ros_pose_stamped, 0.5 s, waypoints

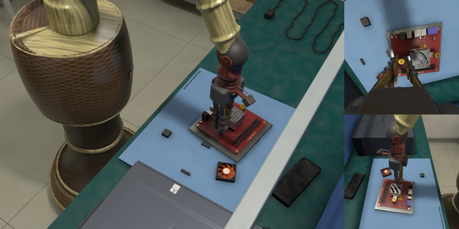R 543 -202 91, 1 0 -100, 63 78 0, 18. Camera 521 -964 997, -11 64 -76, 99 17 0
pose: {position: {x: 0.5431, y: -0.2024, z: 0.0907}, orientation: {x: 0.333, y: 0.943, z: -0.001, w: 0.003}}
gripper: {position: 0.0182}

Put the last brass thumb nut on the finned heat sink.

pose: {position: {x: 0.5428, y: -0.2024, z: 0.0857}, orientation: {x: 0.429, y: 0.903, z: -0.001, w: 0.003}}
gripper: {position: 0.0003}
